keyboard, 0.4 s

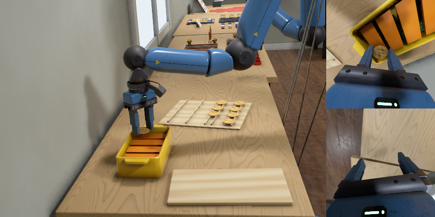R 367 408 1894, -7 99 10, -94 -4 -33, 94. L -99 489 1214, 0 100 0, -78 0 -63, 43. Base. Camera 568, -2 33 94, 100 7 0

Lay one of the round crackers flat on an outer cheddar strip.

L> f10 x1
